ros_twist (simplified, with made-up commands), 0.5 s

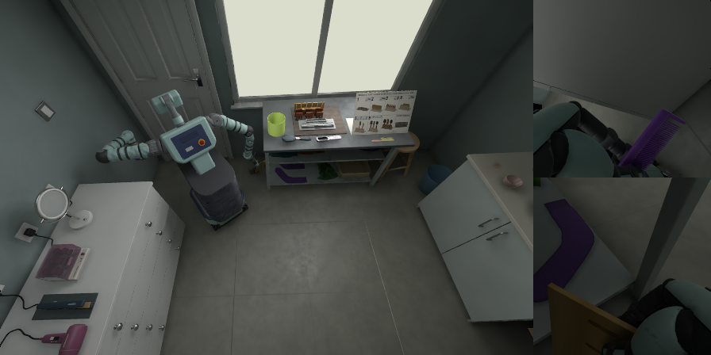R 41 -519 224, 27 -50 -82, -92 12 -38, 0, tips 12 33 105, 17 45 105, 3 46 105. L 412 350 634, 6 -24 -97, 91 -38 15, 0, tips 13 -31 104, 18 -41 105, 3 -42 105. Base. Camera -1147 208 1996, 47 -32 -82, -61 -80 -4

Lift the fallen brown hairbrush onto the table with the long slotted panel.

right_twist: {linear: {x: 0.001, y: -0.005, z: -0.005}, angular: {x: 0.00, y: 0.00, z: 0.00}}
right_gripper: {position: 0.000}
right_thumb: {thumb_x: 0.000, thumb_y: 0.000, thumb_z: 0.000}
right_index: {index_x: 0.000, index_y: 0.000, index_z: 0.000}
right_middle: {middle_x: 0.000, middle_y: 0.000, middle_z: 0.000}
left_twist: {linear: {x: 0.000, y: 0.000, z: 0.000}, angular: {x: 0.00, y: 0.00, z: 0.00}}
left_gripper: {position: 0.000}
left_thumb: {thumb_x: 0.000, thumb_y: 0.000, thumb_z: 0.000}
left_index: {index_x: 0.000, index_y: 0.000, index_z: 0.000}
left_middle: {middle_x: 0.000, middle_y: 0.000, middle_z: 0.000}
cmd_vel: {linear: {x: 0.000, y: 0.000}, angular: {z: 0.000}}
